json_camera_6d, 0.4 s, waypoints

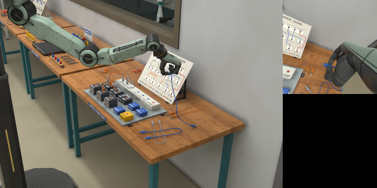R 156 -105 1948, -5 81 59, 94 -16 30, 0, tips 23 41 129, 26 66 131, 8 54 76, -13 52 68. Base. Camera 1078, 1 -90 -44
{"arm": {"position": [0.156, -0.105, 1.948], "rotation": [-0.336, -0.568, 0.751, 0.940, -0.159, 0.301], "gripper": 0.000, "thumb": [0.023, 0.041, 0.129], "index": [0.026, 0.066, 0.131], "middle": [0.008, 0.054, 0.076], "ring": [-0.013, 0.052, 0.068]}, "base": [0.000, 0.000, 0.000]}

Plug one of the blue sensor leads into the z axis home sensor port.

{"arm": {"position": [0.126, -0.110, 1.979], "rotation": [-0.444, -0.393, 0.805, 0.893, -0.259, 0.367], "gripper": 0.000, "thumb": [0.024, 0.051, 0.125], "index": [0.027, 0.057, 0.126], "middle": [0.008, 0.054, 0.076], "ring": [-0.013, 0.052, 0.068]}, "base": [0.000, 0.000, 0.000]}
